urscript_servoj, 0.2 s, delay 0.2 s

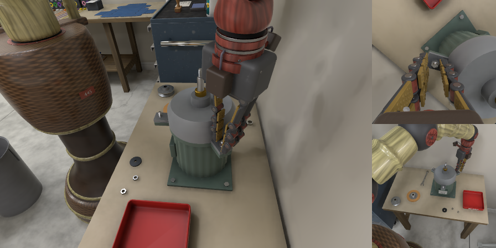R joints 5 47 24 51 3 62 96, 776 -51 909, -7 5 -100, -97 22 8, 20. Torso joints 254. Camera 881 -316 1191, -45 60 -66, 83 55 -6
servoj([0.0850, 0.8155, 0.4197, 0.8916, 0.0495, 1.0812, 1.6832])
rq_move(216)
set_torso([0.254])

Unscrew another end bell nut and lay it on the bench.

servoj([0.0842, 0.8114, 0.4155, 0.9093, 0.0504, 1.0683, 2.6112])
